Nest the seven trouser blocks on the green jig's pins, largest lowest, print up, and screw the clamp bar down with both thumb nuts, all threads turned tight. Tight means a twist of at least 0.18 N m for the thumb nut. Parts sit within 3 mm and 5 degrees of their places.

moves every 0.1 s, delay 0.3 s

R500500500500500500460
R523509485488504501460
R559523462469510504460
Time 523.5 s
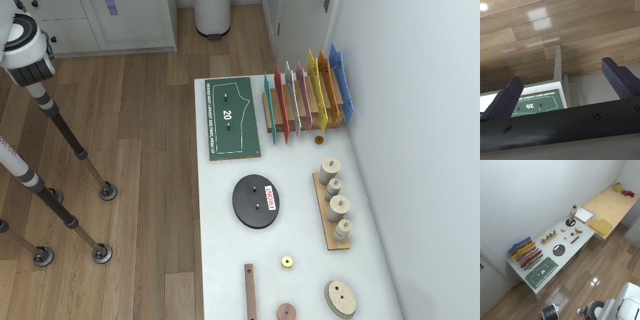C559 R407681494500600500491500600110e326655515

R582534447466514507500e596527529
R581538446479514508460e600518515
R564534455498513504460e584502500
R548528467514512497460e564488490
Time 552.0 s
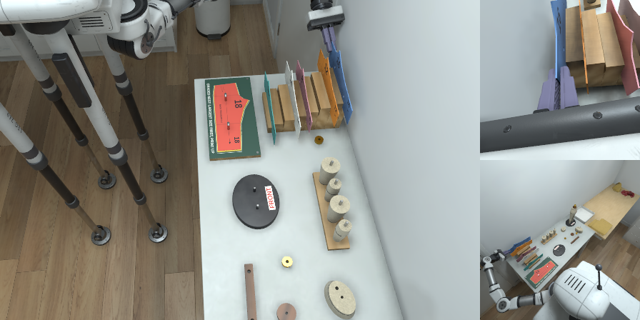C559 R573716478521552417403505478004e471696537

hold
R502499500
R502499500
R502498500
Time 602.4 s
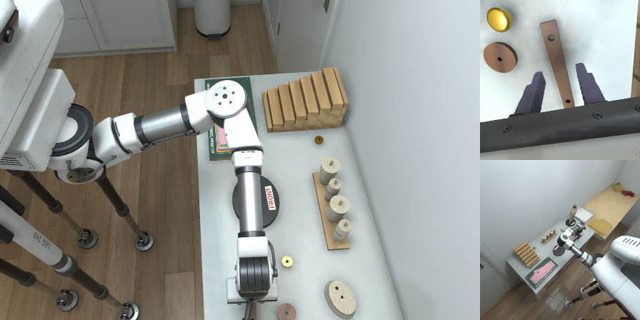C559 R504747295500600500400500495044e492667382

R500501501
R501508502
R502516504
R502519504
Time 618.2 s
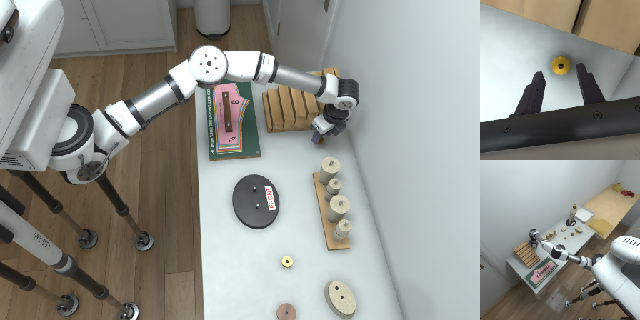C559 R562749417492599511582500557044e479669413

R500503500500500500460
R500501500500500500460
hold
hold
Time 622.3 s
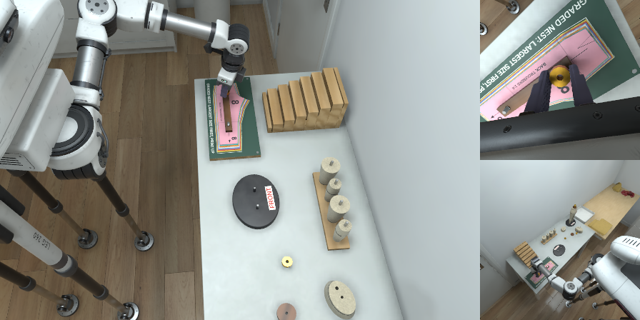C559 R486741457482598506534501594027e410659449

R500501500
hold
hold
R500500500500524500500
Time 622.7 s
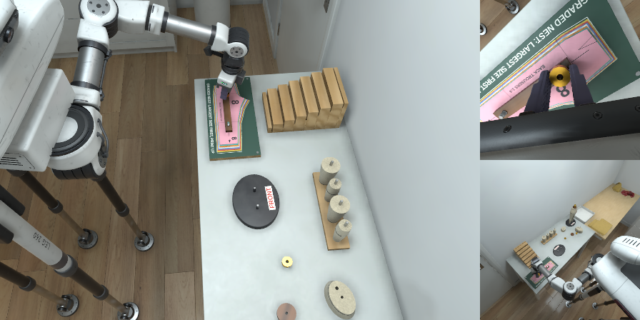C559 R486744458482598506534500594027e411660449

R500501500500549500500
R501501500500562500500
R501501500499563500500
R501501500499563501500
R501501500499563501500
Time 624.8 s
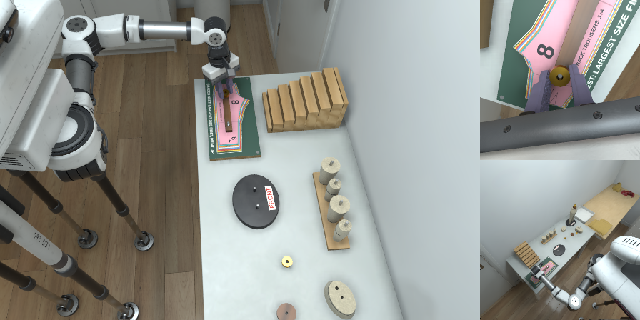C559 R487744457509599486415500447027e393679452

R499501500500563501500
R499501501500563501500
R499501501500563501500
R499501501500559501510
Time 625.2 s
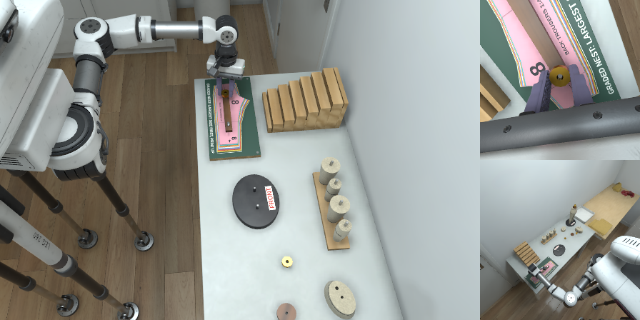C559 R487744457494598484405500531027e401681453

R499501501500540501500
hold
R500501500500504500500
hold
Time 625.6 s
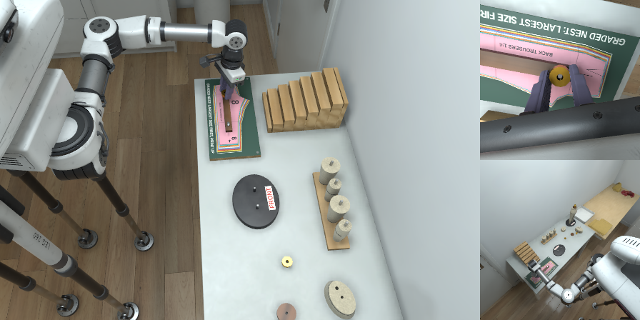C559 R486744457483598493461500592027e407680453

hold
R500500500
hold
hold
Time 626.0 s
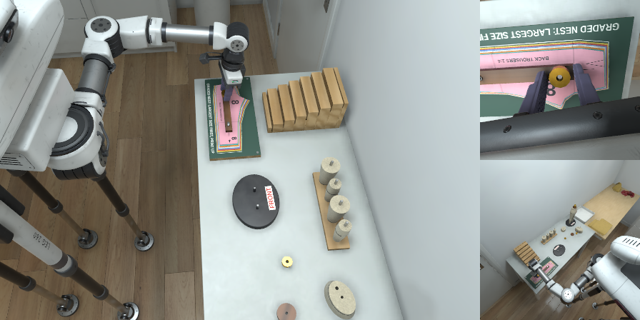C559 R486744457482598496476500597037e407680453

hold
R500500500501476499500
R500500500501453499500
R500500500501440498500
R501500500502440498500
R501500499502439499500
R501500500502439499500
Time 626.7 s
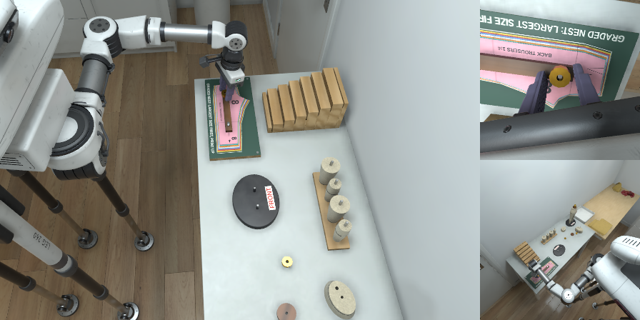C559 R486744457484598493457499590037e406680453

R500500500502439499500
R500500500502440500500
R500500500502440500500
R501500501502439501500
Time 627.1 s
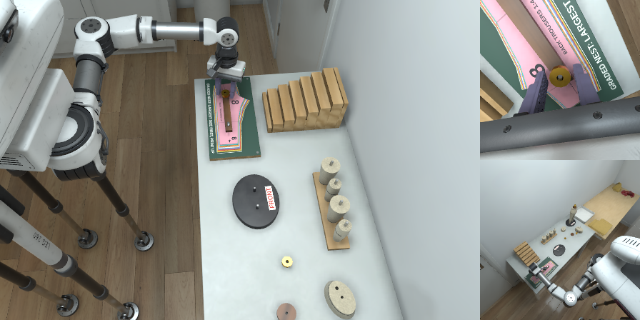C559 R487744457495599487404499528037e400680453

R500500501502439501500e492492498
R500500501501439501500
R500500500501439501500
R500500500501439502500
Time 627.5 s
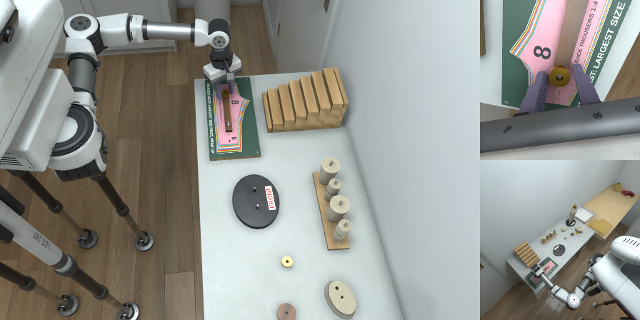C559 R487744457506599491421499439037e394677452

R500500500500440502500
R500500500500440501500
R500499500500439501500
R500500500499439501500
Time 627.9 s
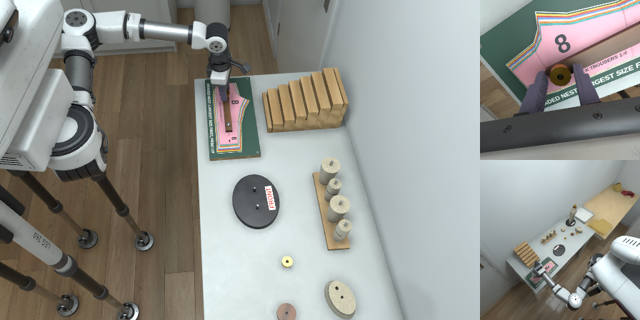C559 R487744457507600500494500400037e394672451

R500500500499439501500
R500500500499439501500
R500500500498439501500
R500500500498439500500e506494499
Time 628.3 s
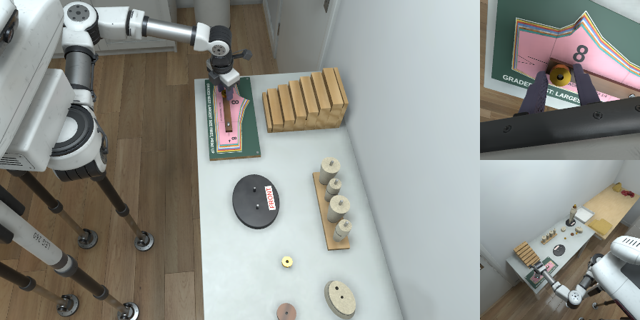C559 R487744457503600504570501429037e397667450

R500500500499439499500
R500500499499440499500
R500500500499440499500
R500500500499443498463
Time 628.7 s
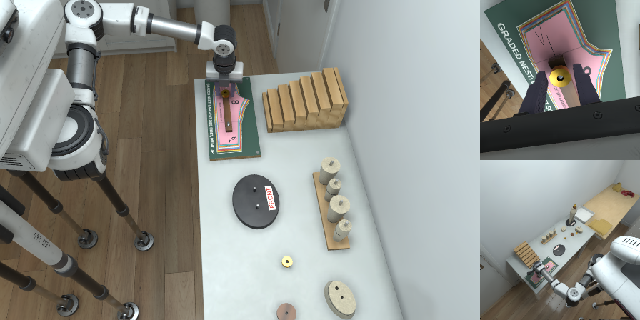C559 R487744458499600503600501505037e400663450

R500500500499462499500
R500499500499483499500
hold
hold
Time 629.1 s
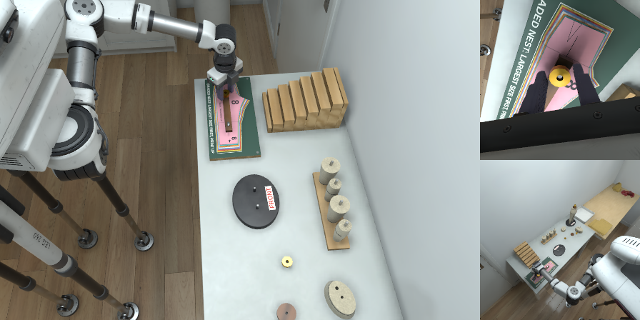C559 R487745457498600501571501571037e402660449

hold
hold
hold
R500500500500524500500
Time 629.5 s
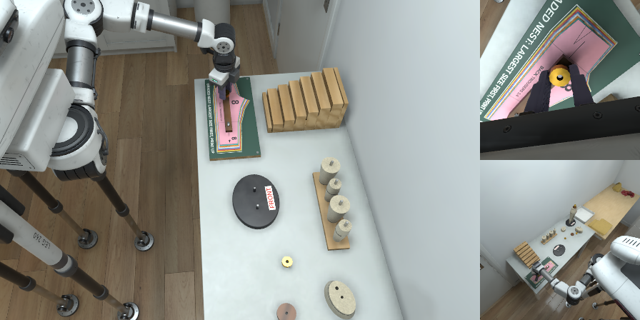C559 R487744457499600500551501586027e401659449

R500500500500547501500e497513504
R500500500500560501500
R500501500500560500500
R500501500500561500500
R500501500500561501500
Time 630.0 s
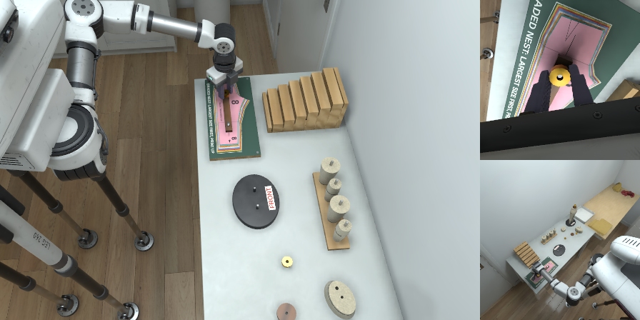C559 R487744457499600500581501558027e401661449

R500501500499561501500
R500501500499561501500
R500501500500561501500
R500501500500561500500
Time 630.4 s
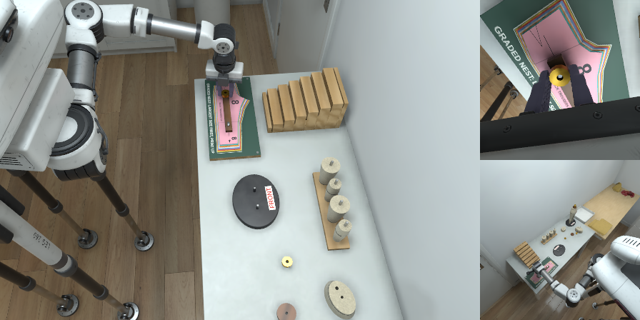C559 R487744457499600500597501478027e399666450

R500501500500561500500
R500501500500561501500
R500501500500561501500
R500501500500561501500e500512502
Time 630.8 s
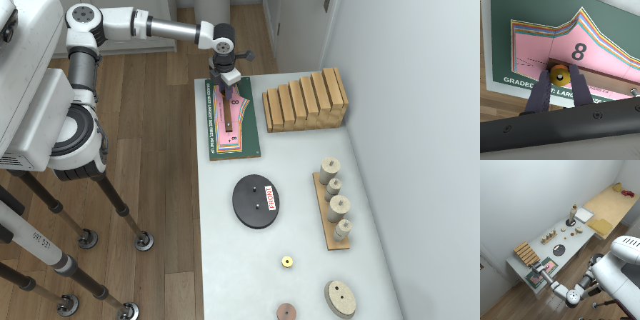C559 R487744457499600500557500418027e399669451

R500501500499561500500
R500501500499561500500
R500501500499561501500
R500501500500561501500
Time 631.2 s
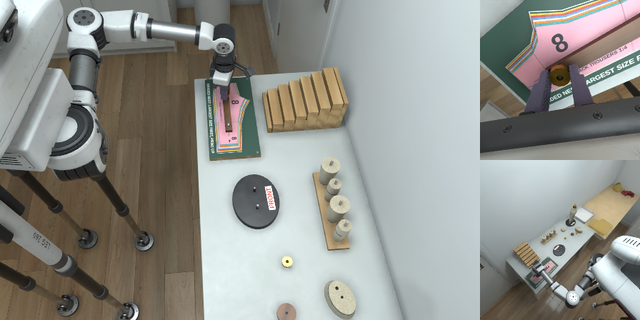C559 R487744457499600500466500406027e398673452

R500501500500561501500
R500501500499561501500
R500501500499561501500
R500501500500561501500
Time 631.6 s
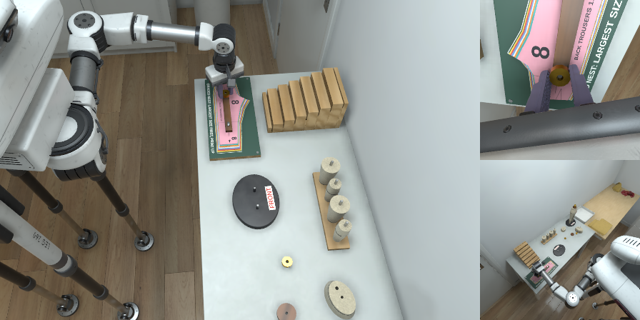C559 R487744457499600500411499454027e398675452

R499501500500561501500
R499501500500561501500
R499501500500561501500
R499501500500557501510
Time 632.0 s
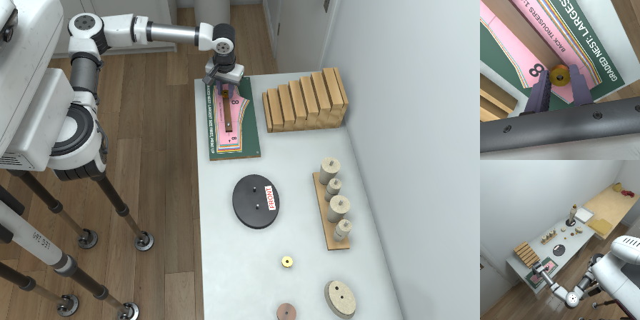C559 R487745457499600500411499545027e398677452

R499501500500538501500
R499501500500517501500
hold
hold
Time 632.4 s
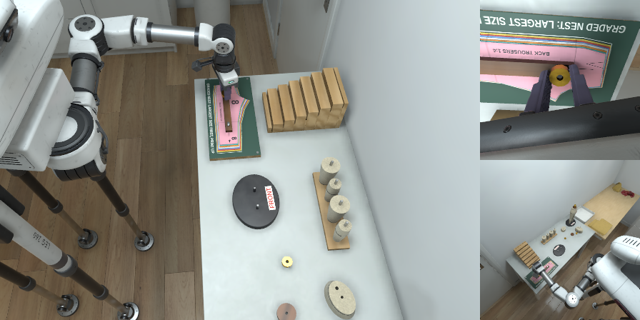C559 R487745457499600500471500596027e397679452

hold
hold
R501500500500477500500
R501500500500453500500e500500500
R500500500501440499500
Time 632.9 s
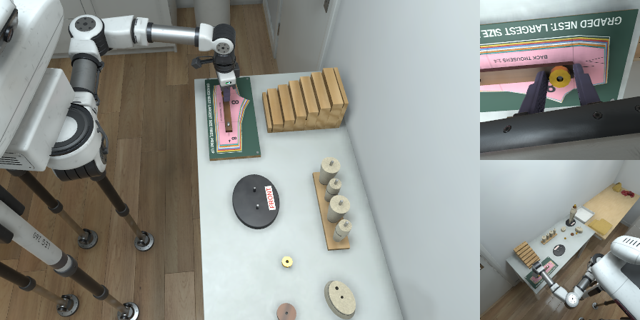C559 R486745457499600500478500598037e398679452

R500500500501439499500
R500499500500439500500
R500500500500439500500
R500500500500440500500
